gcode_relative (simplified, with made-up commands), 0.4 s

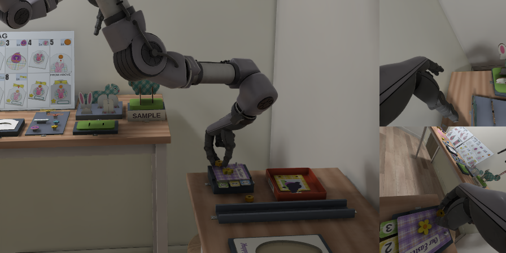R 385 -332 51, 1 -1 -100, -13 99 -1, 16, tips 15 32 125, 22 64 126, 5 62 126, -11 40 66, -27 38 59. L 593 425 282, 0 0 -100, -100 0 0, 96, tips 15 12 123, 26 -105 124, 5 -106 125, -16 -106 122, -40 -102 103. Base. Camera -656 -1325 609, 65 69 -31, 73 -68 0

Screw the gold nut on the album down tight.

T1 G91 G1 X-0.5 Y0.1 Z-0.6 A0.2 B0.0 C-9.9 S0.0
T1 M100 (thumb) 1.1 9.5 -3.3
T1 M100 (index) -0.2 -5.2 -1.6
T1 M100 (middle) 0.0 -3.5 -2.6
T1 M100 (ring) 0.0 0.0 -3.2
T1 M100 (little) 0.4 -0.4 -2.3
